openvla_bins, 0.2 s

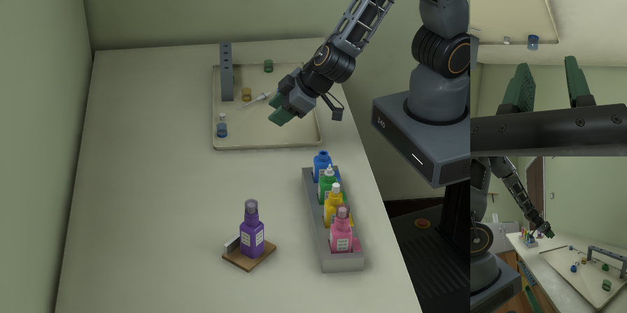R 98 -103 1794, -60 52 60, -5 73 -68, 38. Base. Camera 1082, -3 -81 -58

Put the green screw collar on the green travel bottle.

116 112 160 122 138 126 104 128 128 128
